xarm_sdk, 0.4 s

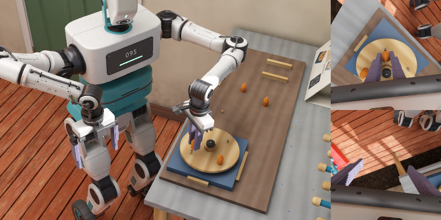R 350 -280 181, 0 0 -100, 0 100 0, 128. L 464 58 121, -1 0 -100, -99 16 0, 23. Base. Camera 1240 -733 1312, -56 47 -68, 61 79 4
right.set_servo_cartesian([349.8, -280.0, 180.8, 180.0, 0.0, -180.0])
right.set_gripper_position(850)
left.set_servo_cartesian([464.4, 57.6, 120.7, 179.8, -0.3, -98.9])
left.set_gripper_position(150)
base.move(0.0, 0.0, 0.0)

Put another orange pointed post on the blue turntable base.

left.set_servo_cartesian([463.4, 48.2, 114.8, 179.7, -0.3, -98.9])
left.set_gripper_position(94)
base.move(-0.1, 0.0, 0.0)
